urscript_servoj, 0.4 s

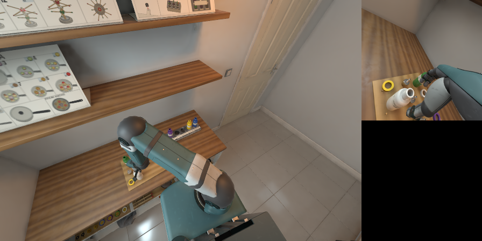R joints -45 59 116 -32 0, 401 357 180, 0 0 -100, 71 70 0, 68, tips 15 5 125, 21 88 126, 4 88 126. Torso joints 931. Base. Camera 13 148 1059, 61 -21 -76, -33 -94 0
servoj([-0.7768, 1.0292, 2.0196, -0.5519, -0.0063])
rq_move(75)
set_thumb([0.015, 0.005, 0.125])
set_index([0.021, 0.088, 0.126])
set_middle([0.004, 0.088, 0.126])
set_torso([0.931])
set_base([0.000, 0.000, 0.0000])

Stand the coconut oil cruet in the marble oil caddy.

servoj([-0.8062, 1.0591, 1.9920, -0.5541, 0.0017])
set_thumb([0.015, 0.006, 0.125])
set_base([0.000, 0.000, 0.0002])
